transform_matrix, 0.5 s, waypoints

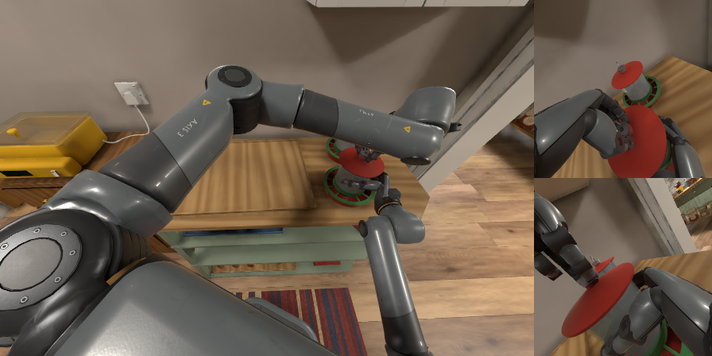R 625 -73 853, 46 85 -26, 88 -48 0, 96, tips 17 -15 121, 29 107 123, 6 101 124, -17 100 122. L 624 -70 941, -1 0 -100, -87 -50 1, 23, tips 17 -27 123, 25 -66 124, 6 -66 124, -13 -40 62. Base. Head 25 49. Camera 120 32 1311, 59 27 -76, 42 -91 0
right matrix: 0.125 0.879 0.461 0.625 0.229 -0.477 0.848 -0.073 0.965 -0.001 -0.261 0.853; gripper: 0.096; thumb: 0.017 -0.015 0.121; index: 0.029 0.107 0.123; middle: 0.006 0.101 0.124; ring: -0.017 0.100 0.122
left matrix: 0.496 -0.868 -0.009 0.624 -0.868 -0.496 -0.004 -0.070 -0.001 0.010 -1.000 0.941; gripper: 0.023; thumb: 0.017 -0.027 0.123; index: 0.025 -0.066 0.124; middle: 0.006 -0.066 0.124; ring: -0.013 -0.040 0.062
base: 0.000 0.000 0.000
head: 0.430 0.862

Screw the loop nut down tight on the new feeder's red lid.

right matrix: 0.126 0.878 0.461 0.625 0.230 -0.478 0.848 -0.073 0.965 -0.001 -0.262 0.849; gripper: 0.087; thumb: 0.014 -0.001 0.123; index: 0.029 0.088 0.128; middle: 0.006 0.095 0.125; ring: -0.017 0.095 0.123
left matrix: -0.497 -0.868 -0.012 0.623 -0.868 0.497 -0.006 -0.069 0.011 0.007 -1.000 0.940; gripper: 0.008; thumb: 0.018 -0.042 0.119; index: 0.025 -0.060 0.122; middle: 0.006 -0.061 0.122; ring: -0.013 -0.041 0.058
head: 0.425 0.860
